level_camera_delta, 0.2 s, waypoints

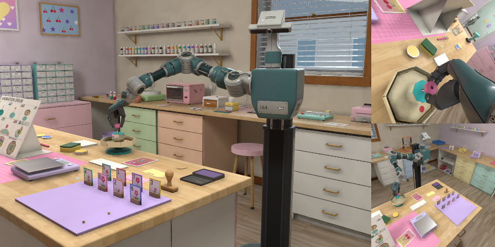R -338 318 1876, 2 100 10, -96 -1 27, 23, tips 15 27 124, 24 65 126, 6 64 125, -10 43 56, -22 42 51. Base. Camera 459, 0 16 99, 100 0 0

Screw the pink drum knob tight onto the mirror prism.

R498500501500500500486t502515496i499490497m501495498r500500500l500500500 B500500500
